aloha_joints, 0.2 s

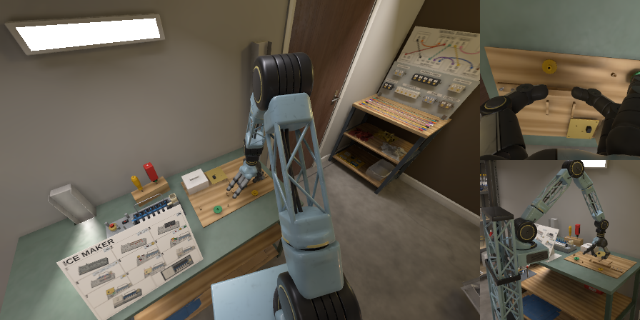R joints 1 40 -3 113 5 27 -118, 659 -34 99, 0 0 -100, -34 94 0, 39, tips 0 -33 158, 30 125 157, 0 30 160, -30 125 157. Torso joints 632. Base. Camera 20 183 928, 71 -17 -69, -24 -97 0
[0.016, 0.695, -0.052, 1.977, 0.084, 0.471, -2.051, 0.26, 0.000, -0.033, 0.158, 0.030, 0.125, 0.157, 0.000, 0.030, 0.160, -0.030, 0.125, 0.157, 0.632, 0.000, 0.000, 0.000]

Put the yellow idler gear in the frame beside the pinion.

[0.065, 0.748, -0.042, 1.974, 0.072, 0.419, -2.082, 0.26, 0.000, -0.033, 0.158, 0.030, 0.125, 0.157, 0.000, 0.030, 0.160, -0.030, 0.125, 0.157, 0.632, 0.000, 0.000, 0.000]
